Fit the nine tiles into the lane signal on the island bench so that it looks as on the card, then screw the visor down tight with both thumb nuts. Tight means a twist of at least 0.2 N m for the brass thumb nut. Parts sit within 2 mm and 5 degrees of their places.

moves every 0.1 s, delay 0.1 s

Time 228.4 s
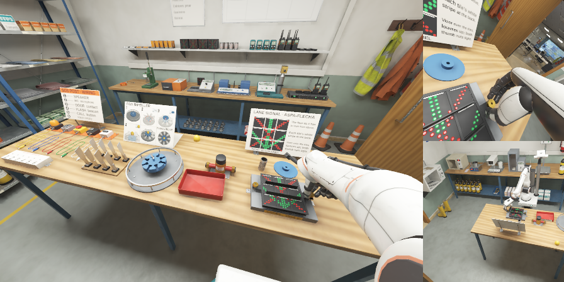C536 R616644344505600501593495536019t522546677i534587678m509586678r486557594l470556585e543535245

Rt501512496i499496498m500497498r500500496l501500496
Rt501516495i499493498m500493497r500500496l501501496
R501499500500503500500m500495498r500500496l501501496
R501499500500517500500t501515496i499494499m500495499r500500496l501501496
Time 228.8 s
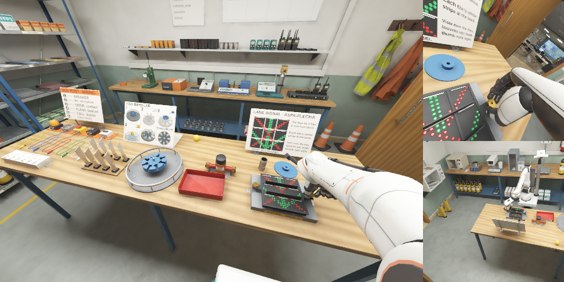C536 R616645344505600502593494535017t521548676i533586677m509585676r486557590l470556580e543535244

R501499501500533500500i499494498m500495499r500501496
R501499502500542500500i499493498r500501496l500501497
R501499502499545500500r500501496l500501497
R501499501499547500500r499501496l500501497
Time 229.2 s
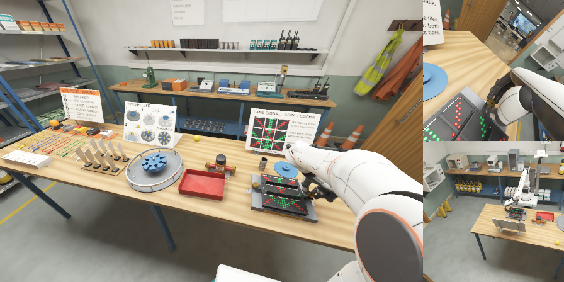C536 R616644344505600500599495486016t521547676i534585677m509585677r486558585l470557576e547535254

R501500501499548500500
R502500501499550500500t503516495r499501497l500501498
R502499501499551500500
R502500501499551501500r500502498l500501499
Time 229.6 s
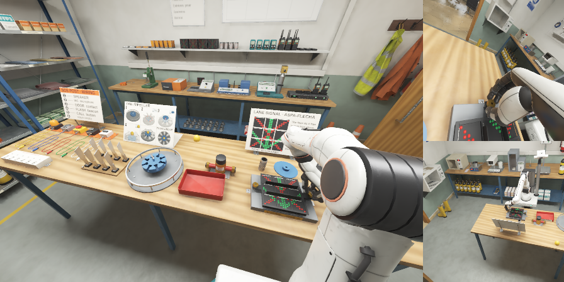C536 R616645344504600497563495423016t521548676i534585677m509585677r486559581l469559573e555541277

R502500500500552501500
R502500500500552501500
R502500499500552501500
R502500499500551501500
